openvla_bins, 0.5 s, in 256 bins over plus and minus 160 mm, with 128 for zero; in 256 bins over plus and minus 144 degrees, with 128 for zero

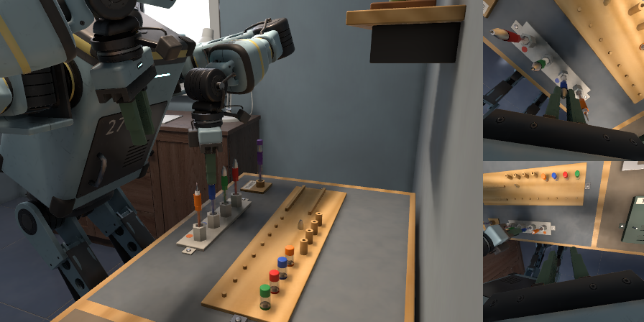R -157 -46 607, 12 86 50, -15 51 -84, 26. L -69 37 871, 3 95 30, 16 29 -94, 13. Base. Camera 414, -2 -95 -30

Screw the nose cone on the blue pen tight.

128 128 128 128 128 128 60 128 128 128 129 179 144 0 128 128 128
